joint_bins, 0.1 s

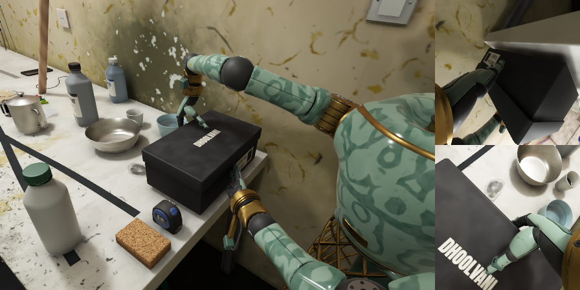R joints 110 21 -76 67 -111 85 149, 318 -446 861, -31 57 -76, 52 -58 -63, 81, tips 13 -11 103, 17 89 104, 3 90 105. L joints 75 -8 65 82 -82 20 -122, 323 -258 842, 60 -80 7, 77 60 24, 26, tips 47 -87 62, 22 -121 81, 5 -131 83. Torso joints 582. Camera 496 181 1235, -32 -78 -54, -94 34 7

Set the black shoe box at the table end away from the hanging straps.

128 128 128 128 128 128 128 231 128 128 128 128 128 128 128 128 129 128 128 128 128 127 128 128 67 128 128 128 128 128 128 127 129 129 128
